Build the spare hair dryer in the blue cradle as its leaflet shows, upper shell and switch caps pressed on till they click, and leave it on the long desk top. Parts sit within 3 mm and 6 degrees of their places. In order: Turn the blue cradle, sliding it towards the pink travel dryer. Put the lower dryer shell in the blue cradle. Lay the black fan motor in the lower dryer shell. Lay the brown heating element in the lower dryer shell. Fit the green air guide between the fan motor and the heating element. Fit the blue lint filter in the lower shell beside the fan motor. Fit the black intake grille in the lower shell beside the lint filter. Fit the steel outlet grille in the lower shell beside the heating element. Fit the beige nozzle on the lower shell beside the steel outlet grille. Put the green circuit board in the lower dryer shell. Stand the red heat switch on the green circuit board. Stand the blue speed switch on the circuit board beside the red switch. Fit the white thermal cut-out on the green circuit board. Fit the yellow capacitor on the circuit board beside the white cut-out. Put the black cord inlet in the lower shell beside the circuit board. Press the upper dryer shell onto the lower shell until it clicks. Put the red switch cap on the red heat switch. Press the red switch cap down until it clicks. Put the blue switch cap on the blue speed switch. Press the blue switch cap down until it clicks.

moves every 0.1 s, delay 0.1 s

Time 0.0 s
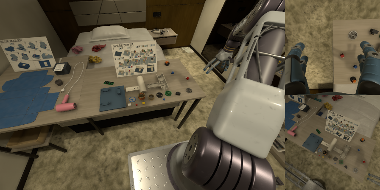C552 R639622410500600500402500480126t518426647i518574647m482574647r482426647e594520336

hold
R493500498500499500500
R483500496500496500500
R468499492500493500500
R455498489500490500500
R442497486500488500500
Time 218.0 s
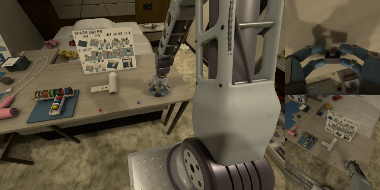C552 R528634362500600500599500484029t518476631i518521631m482525631r482475631e535486321

Rt500501499i500496498m500495498r500505498
Rt500501499i500495498m500494498r500506498
Rt500501499i500495498m500493498r500507498
hold
hold
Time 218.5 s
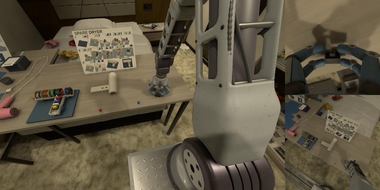C552 R528634362500600500599500484020t518479630i518515629m482524630r482476630e535486321

Ri500499500
R500500500
R500495500
R499488500500499500500
R494477498500496500500t500501500i500499500m500494498r500506498
R487469496501491500500t500501499i500498499m500493497r500507497
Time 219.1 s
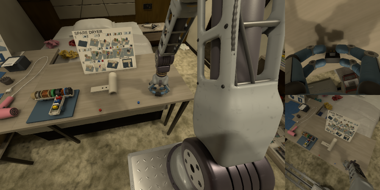C552 R528629362500600500599500486018t518480629i518514628m482524630r482476631e535483317

R474473491501482500500t500502499i500497499m500492497r500508497
R463484488500474500500t500502499m500491496r500509496
R456492487500470499500t500499502i500507503m500497500r500504500
R455495486501469500500i500508503m500496500
R454496486501468500500m500495501r500505500
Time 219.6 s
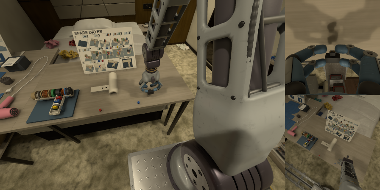C552 R511620357501600501597499525018t518481630i518515629m482524631r482477631e529478308

R454496486500468500500m500494500r500506499
R454496486500469500500m500494499
R455496485500469500500m500493498r500507498
R454496485501469500500m500492497
R454496486501468500500m500492496r500508497
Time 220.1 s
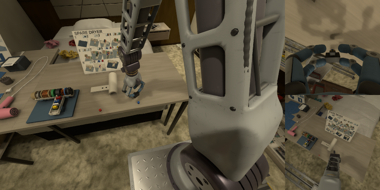C552 R487618349501600503568498574024t518480631i518520631m482523633r482477632e517478302

R454496486500468500500m500491496
R455496485500469500500m500491495r500509496
R454496485501469500500m500490495
R454495486501469499500r500510495
R454495486501469499500m500489495r500511495
